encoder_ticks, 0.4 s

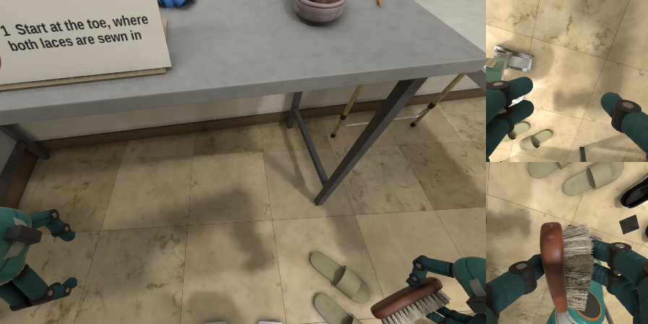R joints 53 64 -119 101 29 -21 -112, 183 -331 553, -5 15 -99, -90 -43 -2, 31, tips 0 -24 145, 12 24 146, -12 24 146. L joints 39 68 -83 119 39 -57 -88, 232 290 634, 1 0 -100, 96 29 1, 60, tips 0 39 146, 12 -38 147, -12 -38 147. Torso joints 472. Base. Head 0 57. Camera 178 0 1009, 54 0 -84, 0 -100 0
2656,2774,689,3202,2375,1807,768,31,0,-24,145,12,24,146,-12,24,146,2488,2827,1103,3402,2492,1396,1047,60,0,39,146,12,-38,147,-12,-38,147,472,0,0,2048,2047,2700

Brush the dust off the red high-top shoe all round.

2669,2748,639,3188,2374,1828,801,16,0,5,131,12,0,137,-12,-1,137,2480,2814,1091,3386,2509,1401,1035,60,0,39,146,12,-38,147,-12,-38,147,479,0,0,2048,2046,2700
